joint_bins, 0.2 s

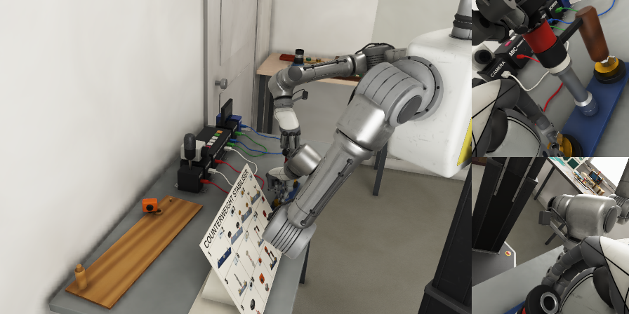R joints 66 30 -72 92 107 -78 -80, 519 -4 1012, 1 -1 -100, -85 53 -1, 43, tips 13 18 134, 25 78 135, 6 77 135, -11 43 69. L joints 15 24 -62 108 -10 -76 68, 486 62 871, 0 -1 -100, -100 6 0, 2, tips 16 -37 135, 20 -62 136, 7 -48 68, -11 -46 60. Torso joints 912. Base. Camera -338 1028 1703, 65 -59 -48, -66 -75 3

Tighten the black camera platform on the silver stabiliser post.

118 149 124 160 98 181 211 70 128 128 128 128 126 128 128 127 128 128 128 126 128 128 128 128 128 128 128 0 128 128 128 128 128 128 128 128 128 128 128 128 128 128 128 128
